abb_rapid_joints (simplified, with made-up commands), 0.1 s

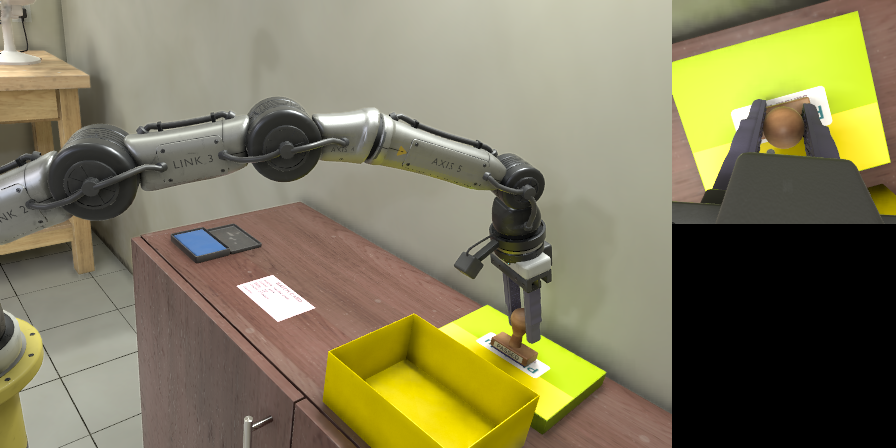R joints 27 65 4 35 3 56 -8, 644 -322 873, 32 -12 -94, -35 -94 0, 30. Camera -17 -615 1294, 62 67 -41, 76 -64 10
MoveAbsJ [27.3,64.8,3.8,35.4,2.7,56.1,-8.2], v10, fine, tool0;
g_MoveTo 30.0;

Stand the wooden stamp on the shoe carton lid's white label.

MoveAbsJ [27.3,64.9,3.9,35.5,2.7,55.9,-8.2], v30, fine, tool0;
g_MoveTo 60.0;
